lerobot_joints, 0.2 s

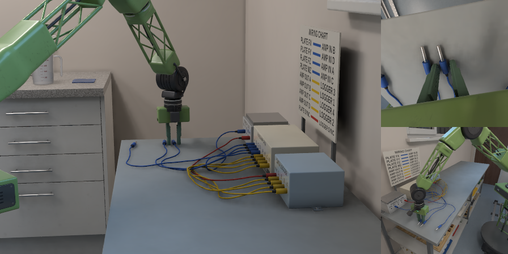R joints -11 54 91 0 35 -46, 933 173 -2, 0 0 -100, 85 -53 0, 24. Torso joints 658. Base. Camera -441 -1418 538, 66 72 -22, 74 -68 -1
{"j1.pos": -11.3, "j2.pos": 53.9, "j3.pos": 90.6, "j4.pos": -0.3, "j5.pos": 35.5, "j6.pos": -46.3, "grip.pos": 23, "t1.pos": 657.9, "forward.pos": 0.0, "left.pos": 0.0, "turn_left.pos": 0.0}

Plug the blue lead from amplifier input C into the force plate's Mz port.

{"j1.pos": -11.3, "j2.pos": 53.8, "j3.pos": 90.6, "j4.pos": -0.3, "j5.pos": 35.5, "j6.pos": -46.3, "grip.pos": 0, "t1.pos": 657.9, "forward.pos": 0.0, "left.pos": 0.0, "turn_left.pos": 0.0}
